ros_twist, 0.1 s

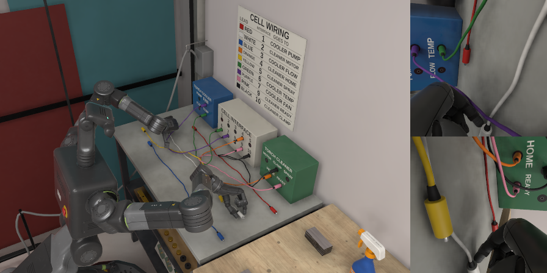R 550 -323 13, 1 -71 -71, 100 2 0, 13, tips 15 27 124, 15 66 125, 7 44 74, -10 40 66, -21 39 60. L 538 335 16, -1 71 -71, -100 -2 0, 11, tips 15 -28 124, 15 -65 126, 6 -43 74, -10 -40 66, -21 -39 59. Base. Camera -131 -1243 1215, 40 70 -59, 87 -49 0

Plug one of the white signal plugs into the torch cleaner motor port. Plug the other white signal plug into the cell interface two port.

right_twist: {linear: {x: 0.000, y: 0.000, z: 0.000}, angular: {x: 0.00, y: 0.00, z: 0.00}}
right_gripper: {position: 0.008}
right_thumb: {thumb_x: -0.009, thumb_y: 0.016, thumb_z: 0.000}
right_index: {index_x: -0.001, index_y: -0.013, index_z: 0.000}
right_middle: {middle_x: 0.000, middle_y: 0.000, middle_z: 0.000}
right_ring: {ring_x: 0.000, ring_y: 0.000, ring_z: 0.000}
right_little: {little_x: 0.000, little_y: 0.000, little_z: 0.000}
left_twist: {linear: {x: -0.003, y: 0.004, z: -0.005}, angular: {x: 0.00, y: 0.00, z: 0.00}}
left_gripper: {position: 0.011}
left_thumb: {thumb_x: 0.000, thumb_y: 0.000, thumb_z: 0.000}
left_index: {index_x: 0.000, index_y: 0.000, index_z: 0.000}
left_middle: {middle_x: 0.000, middle_y: 0.000, middle_z: 0.000}
left_ring: {ring_x: 0.000, ring_y: 0.000, ring_z: 0.000}
left_little: {little_x: 0.000, little_y: 0.000, little_z: 0.000}
cmd_vel: {linear: {x: 0.000, y: 0.000}, angular: {z: 0.00}}
